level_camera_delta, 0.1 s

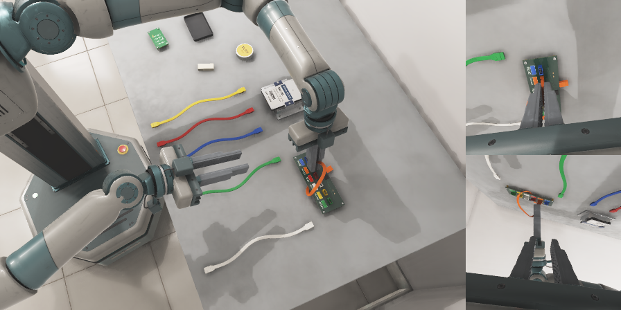R 7 761 305, 88 32 35, -40 13 91, 28. L 202 875 342, 10 96 -24, 92 0 39, 5. Camera 1717, -1 92 39, 100 1 0

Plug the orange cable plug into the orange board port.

R501501500500500500500 L500511501501500500495
